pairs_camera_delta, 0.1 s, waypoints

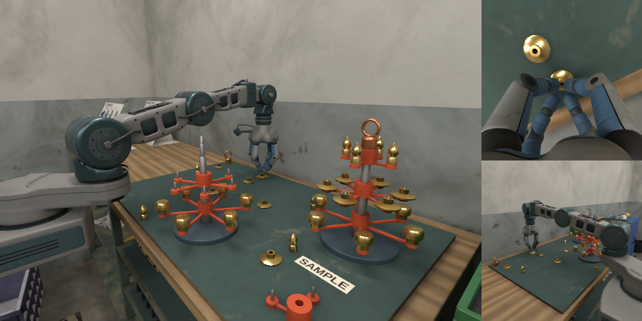R 84 20 985, 2 96 26, 63 -22 75, 15, tips 0 -17 158, 17 0 157, 0 17 158, -18 0 157. Base. Camera 339, -1 -96 -26

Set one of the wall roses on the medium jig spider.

position x=-2 y=+14 z=+4 grip=-1 thumb thumb_x=+0 thumb_y=+1 thumb_z=-1 index index_x=-1 index_y=+0 index_z=+0 middle middle_x=+0 middle_y=+0 middle_z=+0 ring ring_x=+0 ring_y=+0 ring_z=+0 | base forward=+0 left=+0 turn_left=+0.0
